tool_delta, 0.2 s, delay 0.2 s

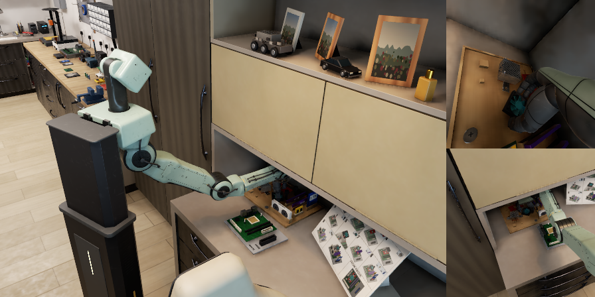R 290 1122 1586, 7 100 -1, 7 0 100, 65, tips 20 13 149, 31 98 150, 8 98 150, -13 49 71. Base. Camera 1148, 0 47 88, 100 -1 0

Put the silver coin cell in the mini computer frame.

R499500485500500500501t500500500i500501500m500501500r500499508 B500500500
